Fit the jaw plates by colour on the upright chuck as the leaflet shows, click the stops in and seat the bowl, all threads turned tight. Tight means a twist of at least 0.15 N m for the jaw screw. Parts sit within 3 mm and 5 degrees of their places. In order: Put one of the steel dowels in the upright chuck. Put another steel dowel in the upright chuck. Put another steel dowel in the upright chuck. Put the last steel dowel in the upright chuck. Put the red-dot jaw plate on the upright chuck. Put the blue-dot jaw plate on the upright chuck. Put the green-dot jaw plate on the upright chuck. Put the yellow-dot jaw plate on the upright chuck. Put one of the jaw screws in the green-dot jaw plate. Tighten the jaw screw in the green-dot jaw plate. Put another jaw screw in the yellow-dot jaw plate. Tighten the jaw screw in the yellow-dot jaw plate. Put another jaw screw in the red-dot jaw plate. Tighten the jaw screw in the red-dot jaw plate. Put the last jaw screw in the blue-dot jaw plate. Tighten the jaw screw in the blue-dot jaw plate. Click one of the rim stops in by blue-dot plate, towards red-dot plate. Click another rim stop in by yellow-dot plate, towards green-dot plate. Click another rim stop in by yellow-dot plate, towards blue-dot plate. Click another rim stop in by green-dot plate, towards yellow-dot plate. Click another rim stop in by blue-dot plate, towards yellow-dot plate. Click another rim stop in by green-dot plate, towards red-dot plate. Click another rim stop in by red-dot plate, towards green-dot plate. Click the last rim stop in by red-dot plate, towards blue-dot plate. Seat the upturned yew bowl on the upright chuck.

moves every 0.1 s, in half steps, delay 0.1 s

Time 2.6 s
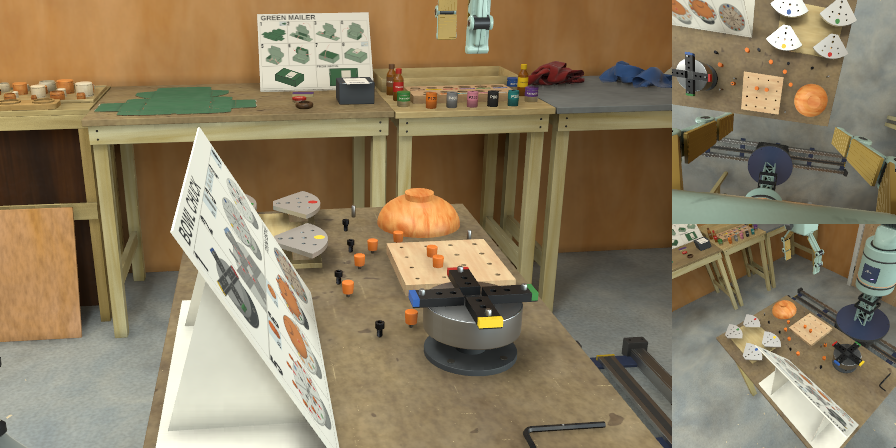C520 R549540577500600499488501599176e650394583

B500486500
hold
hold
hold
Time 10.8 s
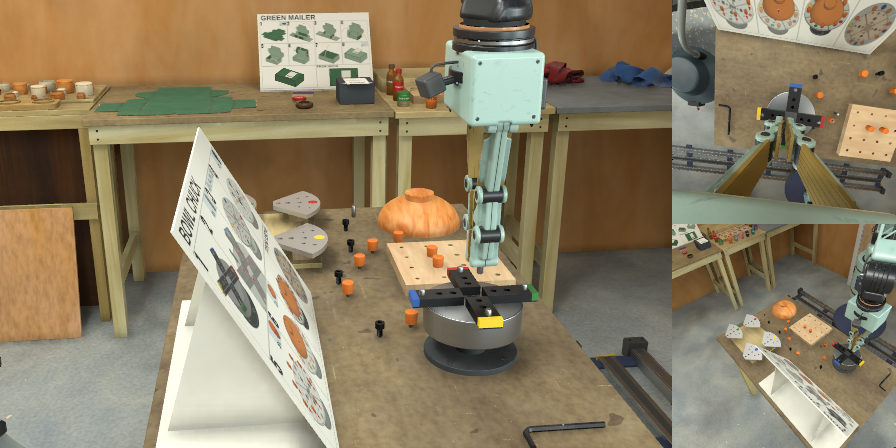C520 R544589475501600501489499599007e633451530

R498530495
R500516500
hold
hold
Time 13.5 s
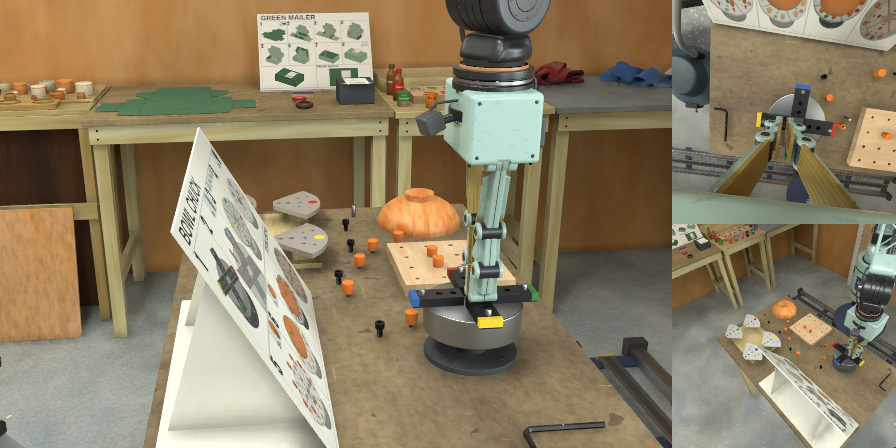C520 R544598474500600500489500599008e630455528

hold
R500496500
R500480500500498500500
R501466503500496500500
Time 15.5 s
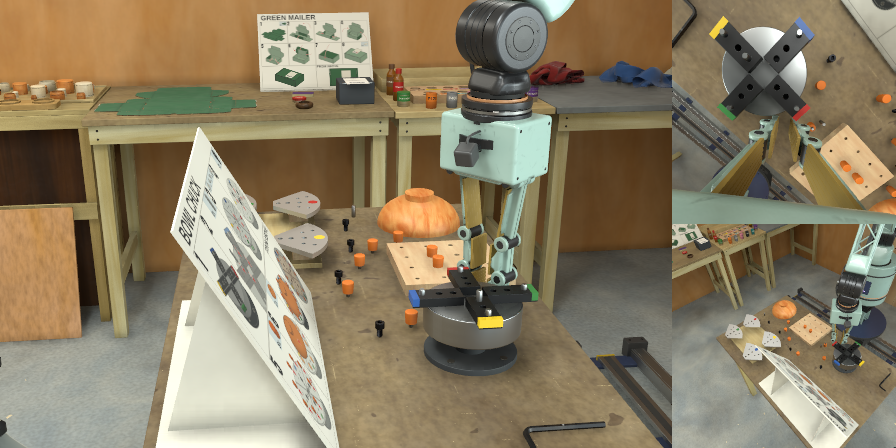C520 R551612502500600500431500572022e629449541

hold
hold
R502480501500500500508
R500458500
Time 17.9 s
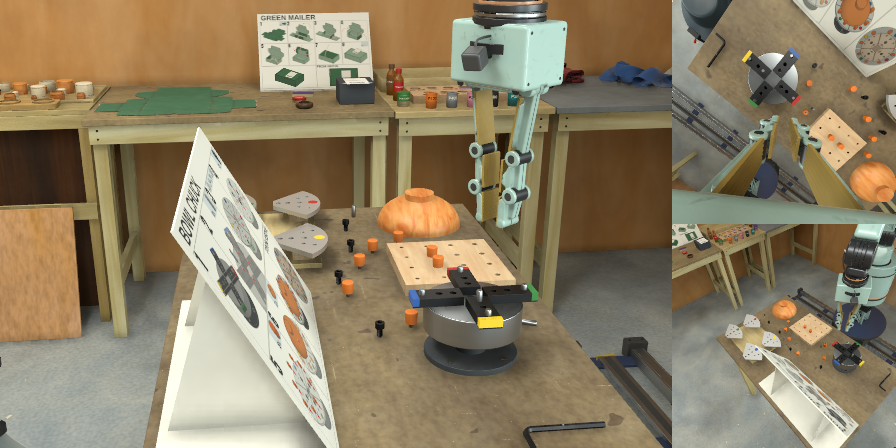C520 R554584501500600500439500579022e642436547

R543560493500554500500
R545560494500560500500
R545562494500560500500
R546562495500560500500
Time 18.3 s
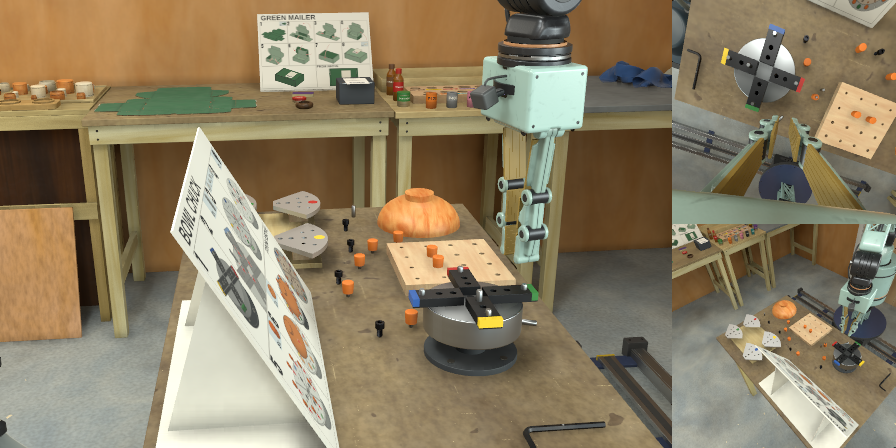C520 R562597500500600500474500596022e642437544

R542564495500556500500
R535564496500550500500
R521556496498538499500
R512546499498526499500
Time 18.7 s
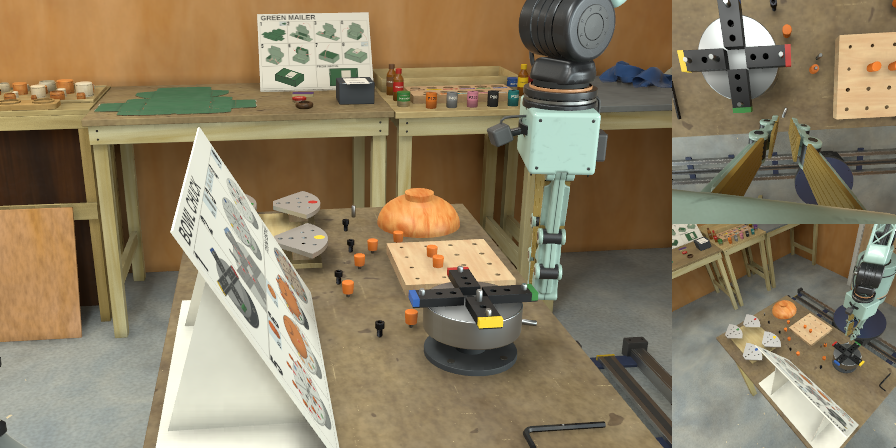C520 R570610499500600501512499599022e641440540

R504530500
R503518499
R500506500500500500500
hold
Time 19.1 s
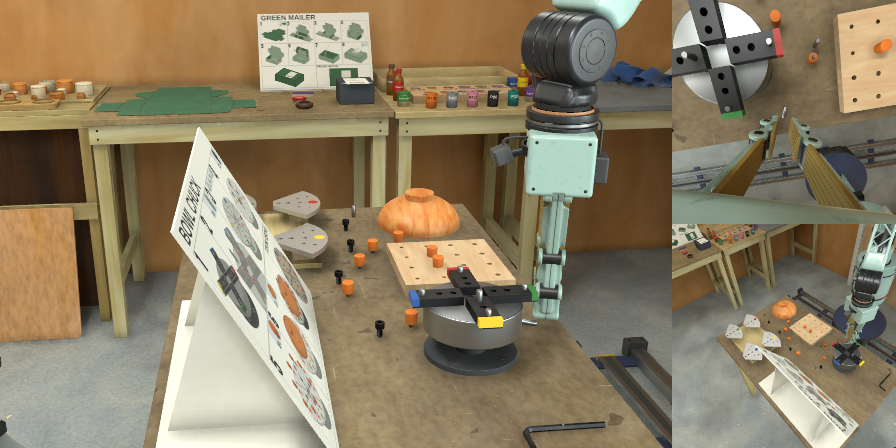C520 R571616499500600500520500598022e638442538

R500500500
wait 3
R500512500
R502522501
R502524501
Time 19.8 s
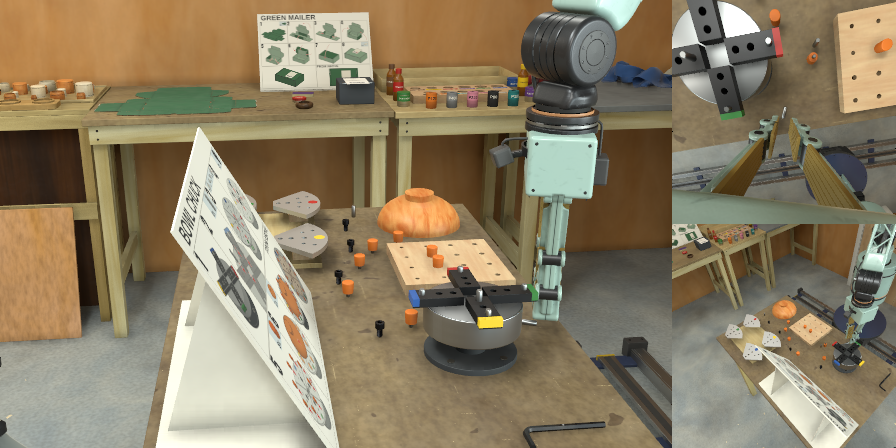C520 R571616499500600500520500598022e638443538

R502516501
R500510500
hold
R500502500
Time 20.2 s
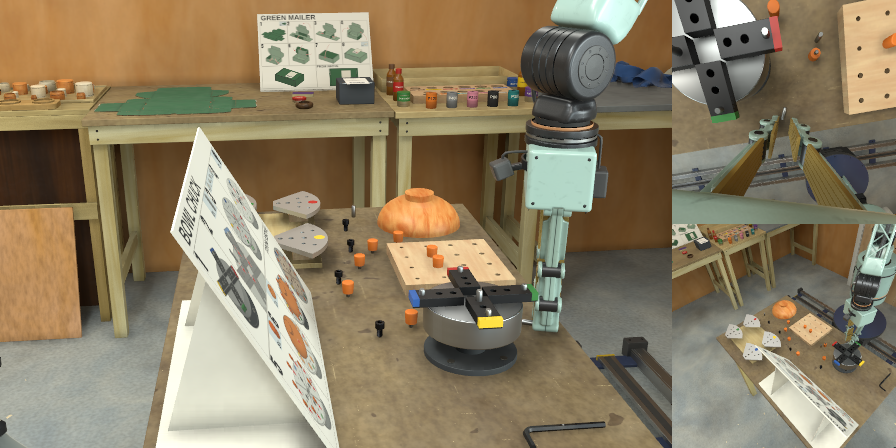C520 R572621499500600500520500598022e636445537

R500502500500500500478
hold
hold
hold
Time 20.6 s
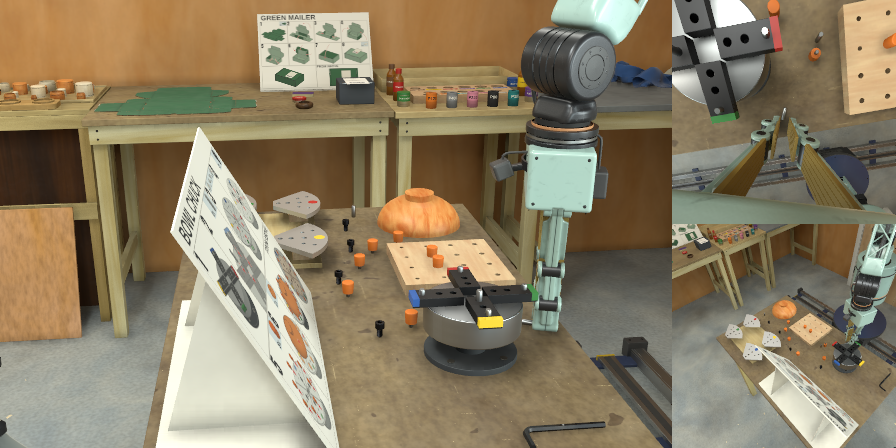C520 R571621499500600500520500598010e636445537

hold
hold
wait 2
R500486500499504497500
R498472499499508493500
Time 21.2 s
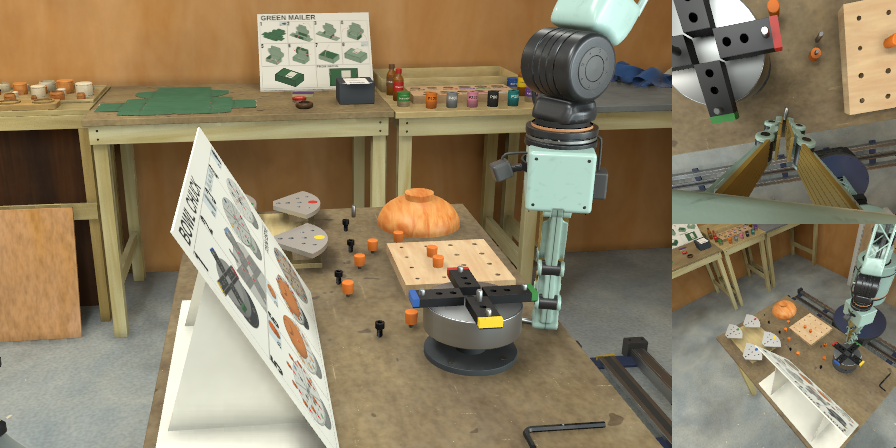C520 R572621499500600500520500598007e636445536

R496462500496518485500
R491464500494526475500
R489464500490532469500
R487464499484534467500
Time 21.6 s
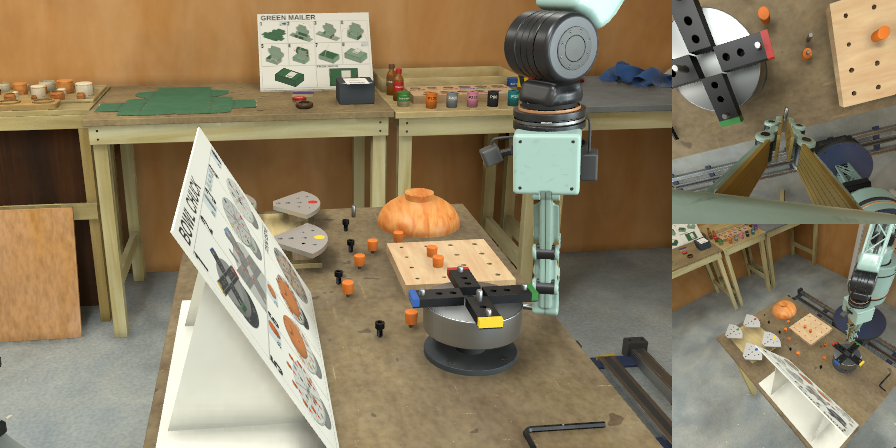C520 R571614499508600498531500595007e635444540

R488468497482536468500
R486470498481538469500
R486472498478538470500
R486474498477536472500
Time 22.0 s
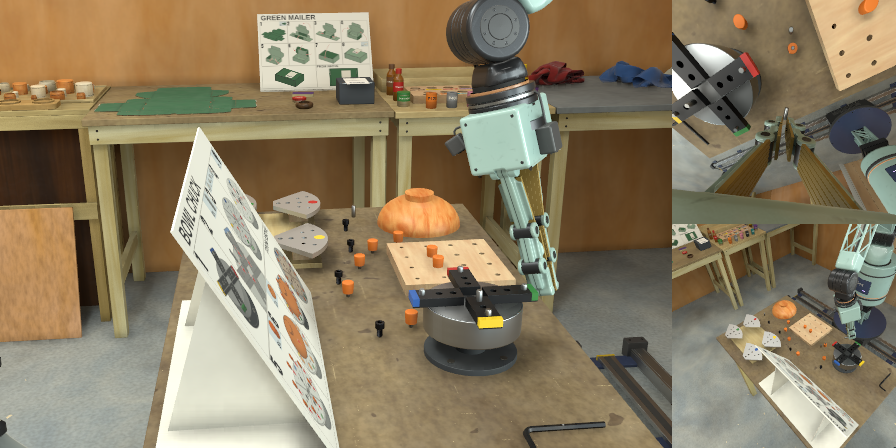C520 R568607498527595484554499584007e627448547

R485478495474536475500
R485480495474536475500
R485478495472536479500
R485482495471534481500
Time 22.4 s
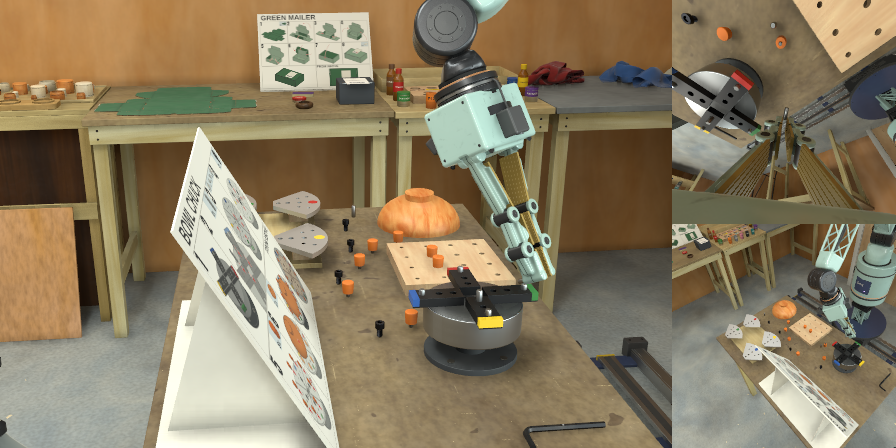C520 R566602497536586463573499568007e620452556

R486482496471534482500
R485486495471536482500
R485486493470536484500
R486488492471534487500
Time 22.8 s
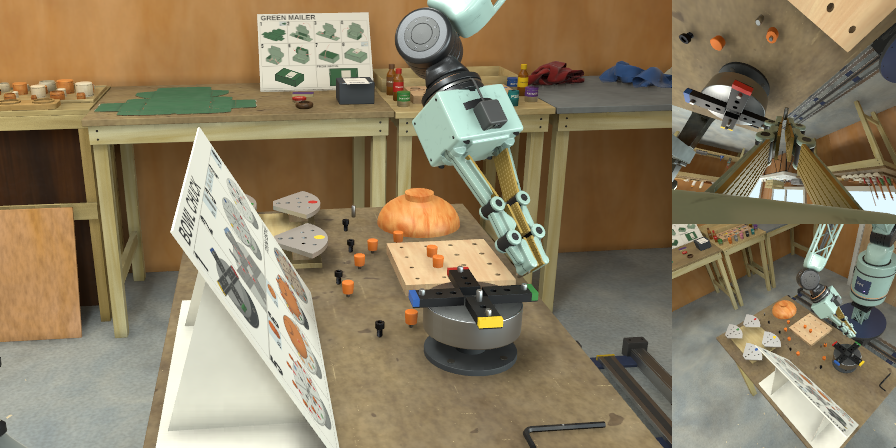C520 R563598496534572440587500549007e615454566

R486488492470532489500
R486490492469532491500
R486490492468534492500
R487490490469534495500
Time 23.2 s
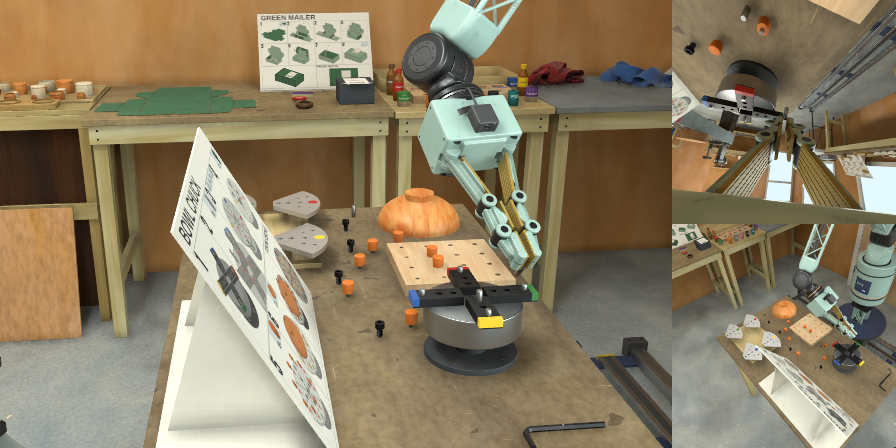C520 R560596494524556421596500529007e612456573

R485492489471532496500
R486494487470532498500
R486492487470532499500
R486492487470532499500
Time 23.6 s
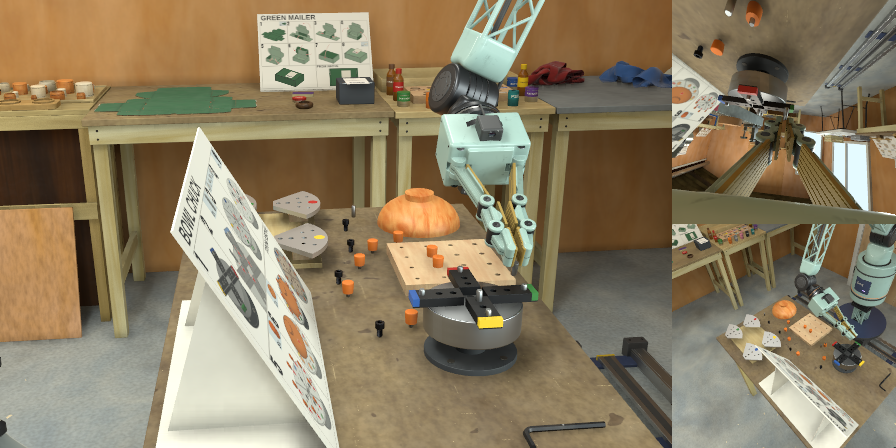C520 R557594491506539408600500506007e610458577

R484492486471530502500
R483492484470530504500
R484492482472530505500
R482494481473530506500
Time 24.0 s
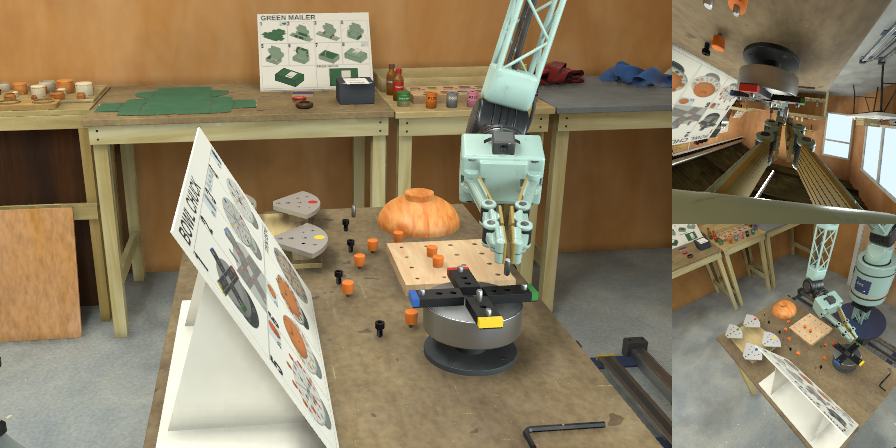C520 R554592489485520403599500485007e606463576

R488506483475526506500
R491516487479522508500
R494522493484516506500
R497518497490508502500
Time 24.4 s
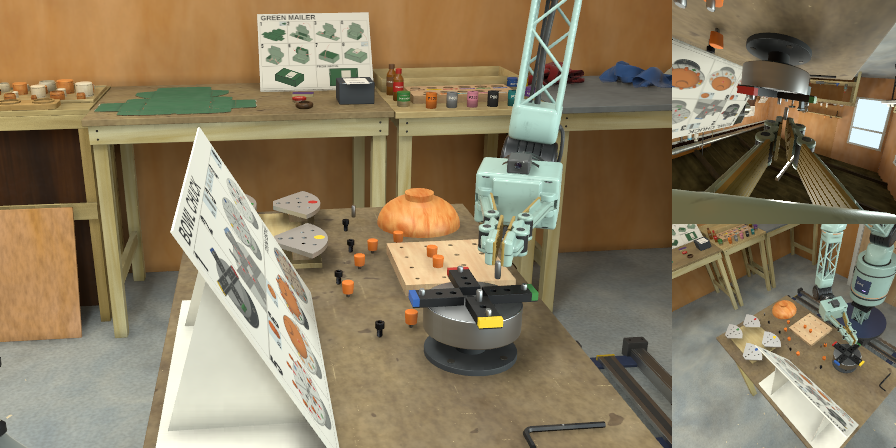C520 R551592485467505406594500467007e600472569

R500514500496504500500
hold
hold
hold
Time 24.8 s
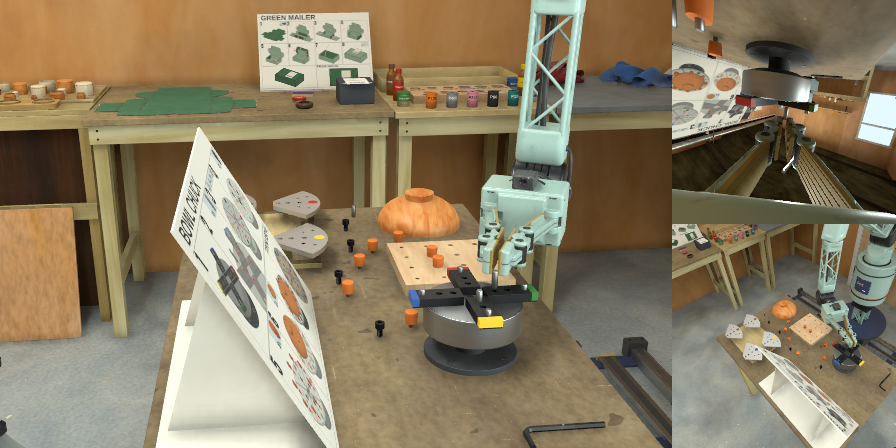C520 R551595485463500407593500463006e597478566

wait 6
R499502502
R499504502
hold
R500504500
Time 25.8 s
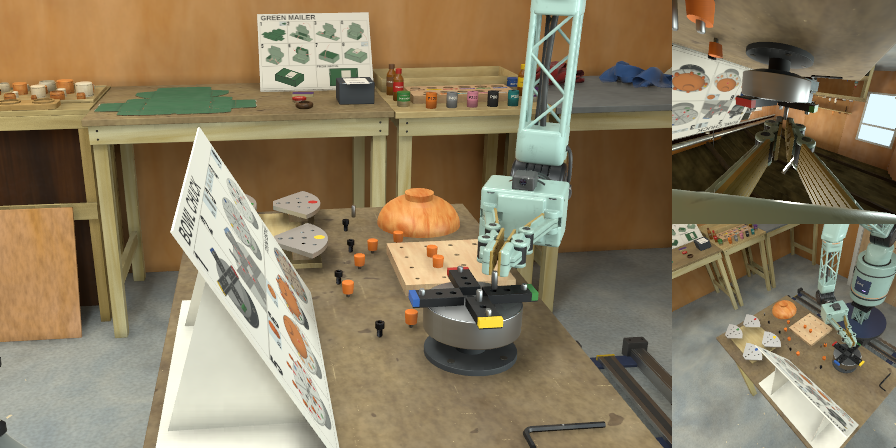C520 R551595485463500407593500463006e597478567

R500508500
R500510500
R500514500
R500500500500500500500
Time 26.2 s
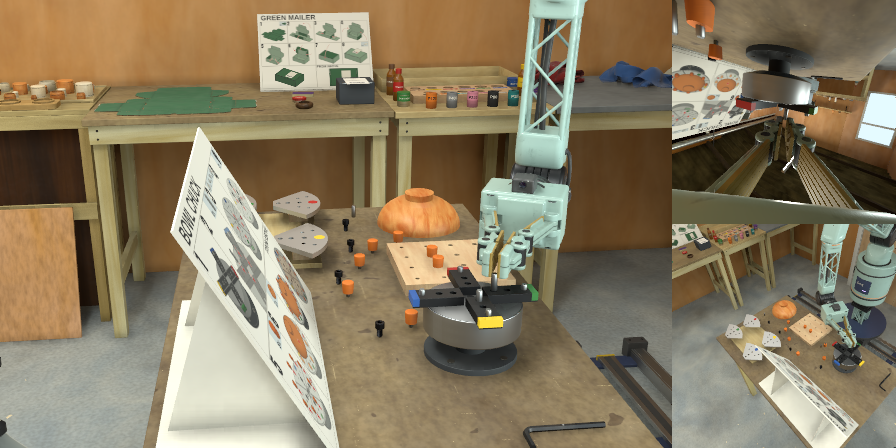C520 R551596485463499407593500463006e596480566

hold
R500496500503500499500
hold
hold
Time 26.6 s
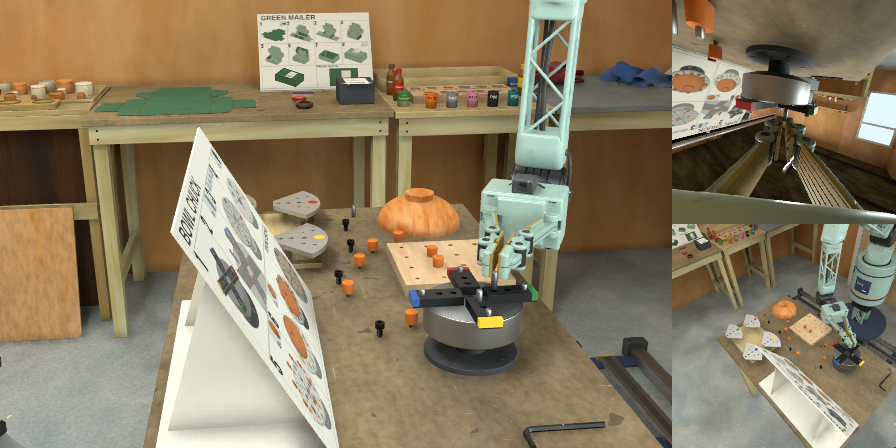C520 R551596485463499407593500463006e596480566

hold
R500494500
R500488500
R500488500
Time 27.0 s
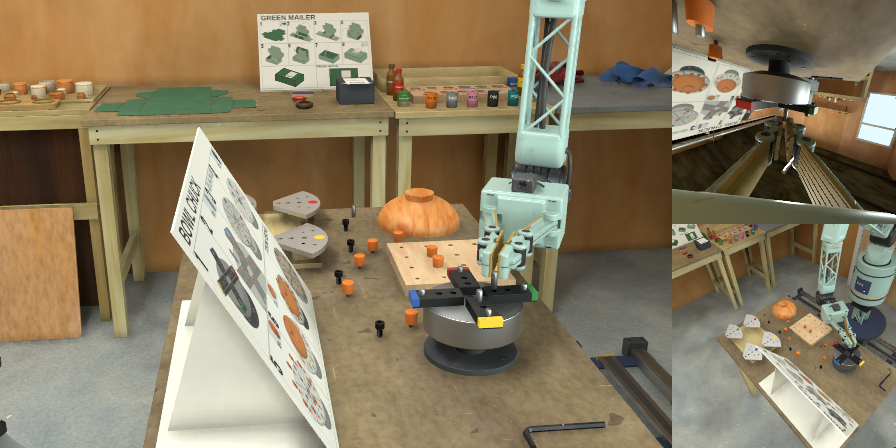C520 R551596485463500407593500463006e597479567

hold
hold
hold
hold
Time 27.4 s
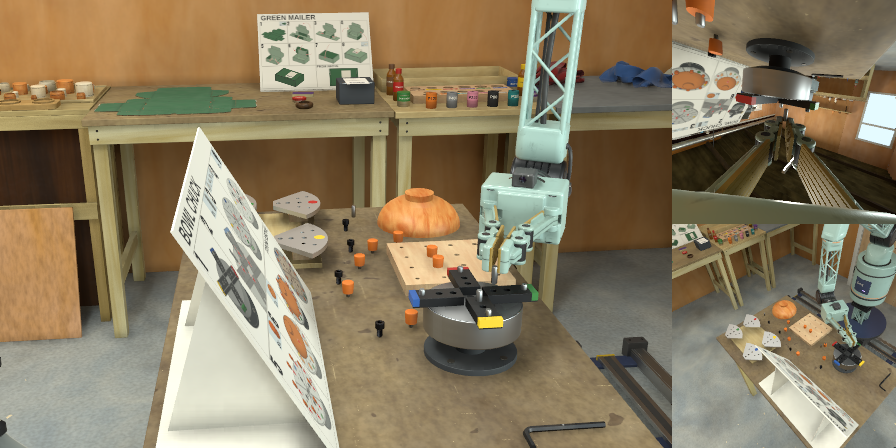C520 R551594485463500407593500463006e598477567

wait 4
R502502501
R502506501
R502508501
R500508500
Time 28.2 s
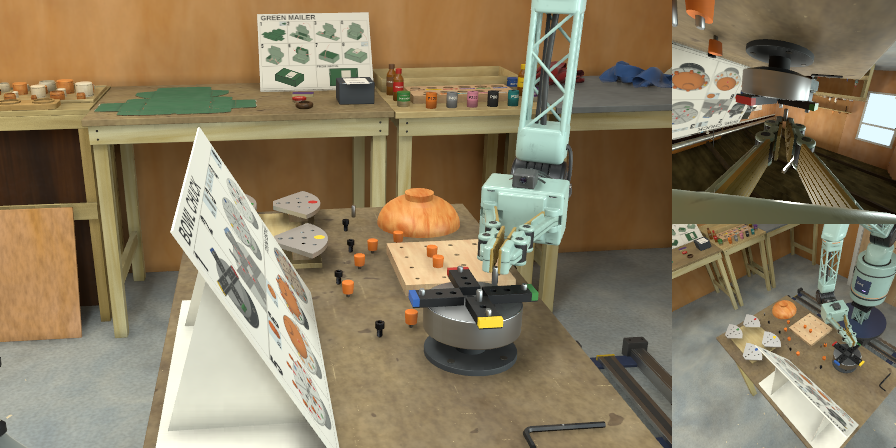C520 R551595485463500407593500463006e597478567

R500508500
R500510500
R500512500
R500512500501500498500
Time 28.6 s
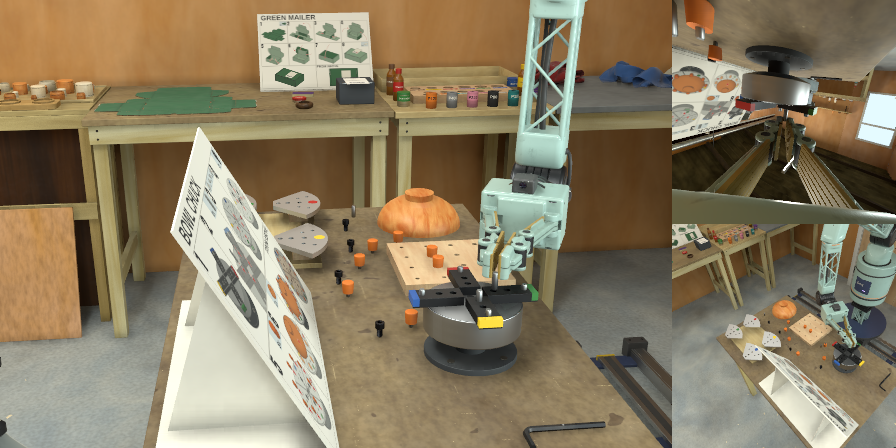C520 R551596485463500407593500463006e596480567

R500500500500500500500
R500498500503500499500
hold
hold
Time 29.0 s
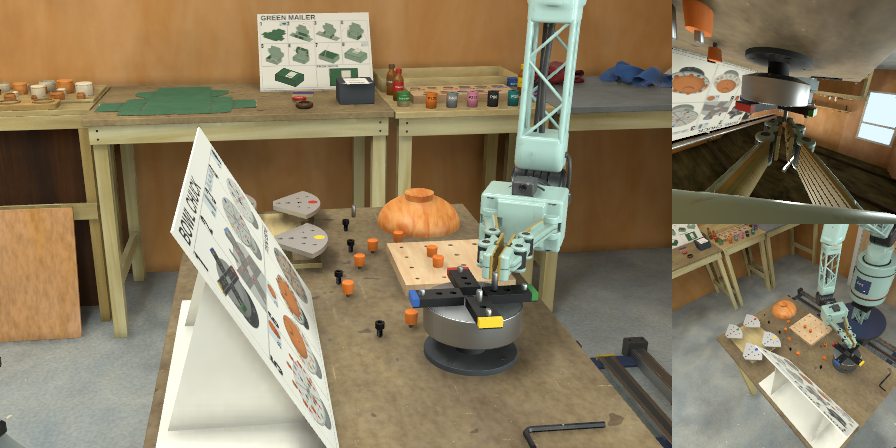C520 R551597485463499407593500463006e596480566

hold
hold
R500494500
R500488500
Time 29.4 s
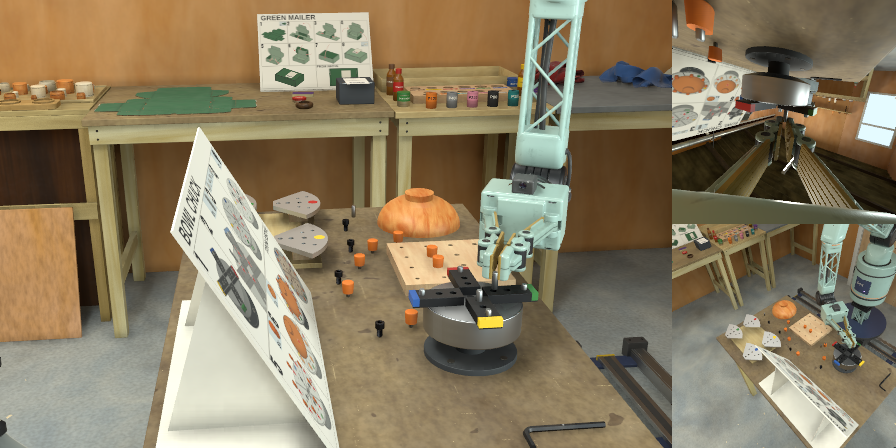C520 R551596485463500407593500463006e596479567

R501488498
hold
R500500500
hold
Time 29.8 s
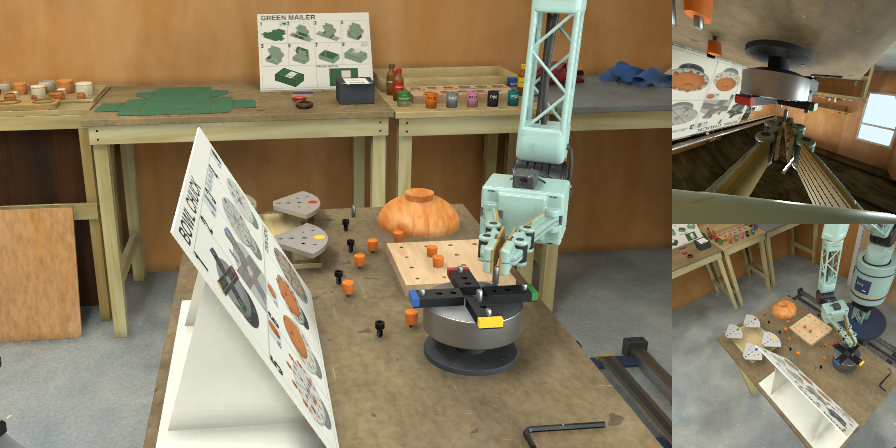C520 R551595485463500407593500463006e597477567

hold
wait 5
R500504500
R499506502
R499508502
